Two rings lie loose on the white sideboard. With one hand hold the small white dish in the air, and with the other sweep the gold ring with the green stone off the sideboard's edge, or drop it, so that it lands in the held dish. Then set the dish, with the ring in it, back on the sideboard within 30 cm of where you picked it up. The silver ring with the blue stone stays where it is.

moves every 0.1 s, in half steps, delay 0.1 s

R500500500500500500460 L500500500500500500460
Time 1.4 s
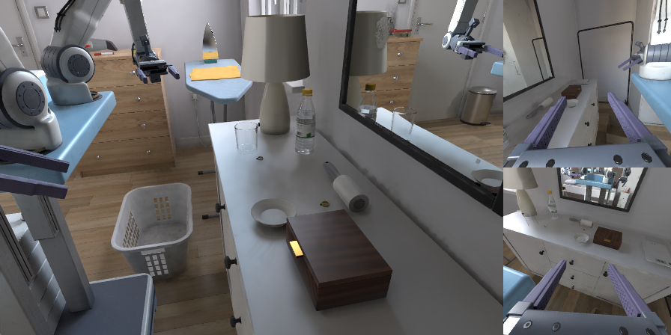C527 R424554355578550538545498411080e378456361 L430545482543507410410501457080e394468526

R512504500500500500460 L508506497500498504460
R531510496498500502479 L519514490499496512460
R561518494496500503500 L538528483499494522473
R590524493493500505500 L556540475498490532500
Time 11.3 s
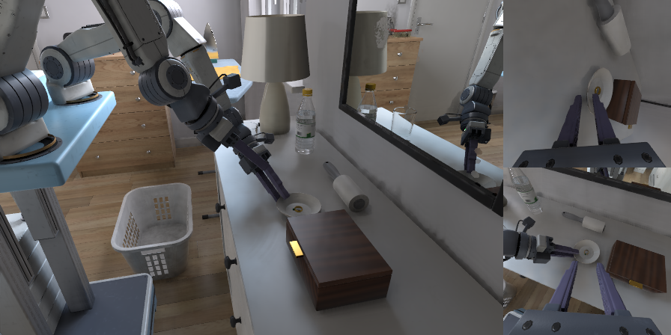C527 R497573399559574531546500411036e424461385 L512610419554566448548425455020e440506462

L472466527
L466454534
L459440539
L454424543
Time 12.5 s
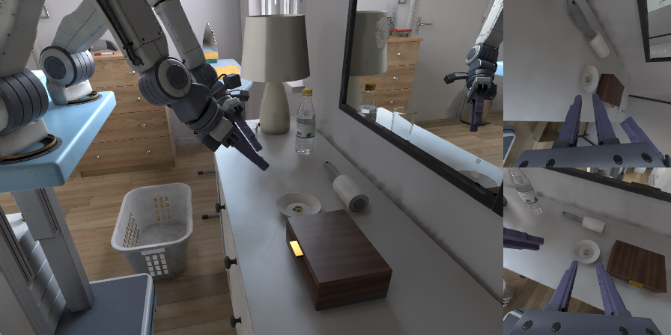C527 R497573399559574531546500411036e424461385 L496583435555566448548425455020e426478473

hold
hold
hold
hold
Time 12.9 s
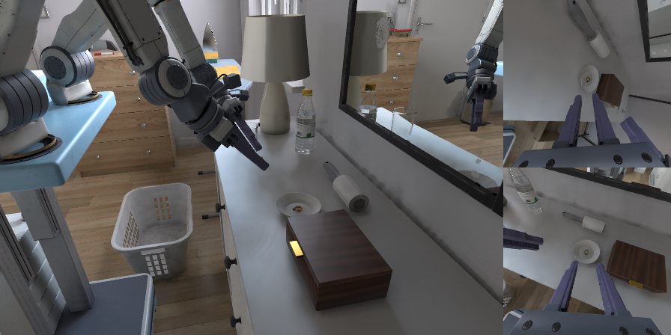C527 R497573399559574531546500411036e424461385 L496583435555566448548425455020e426477473

hold
hold
hold
hold
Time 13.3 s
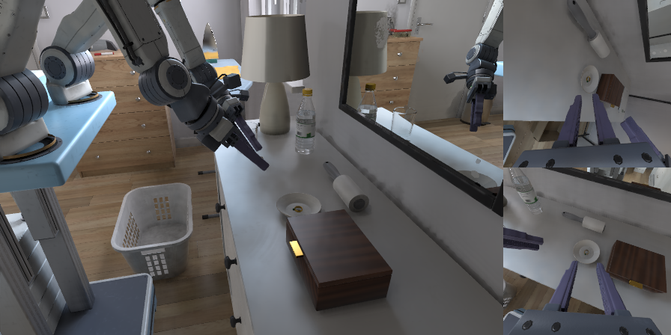C527 R497573399559574531546500411036e424461385 L496583435554566448548425455020e426477473

done
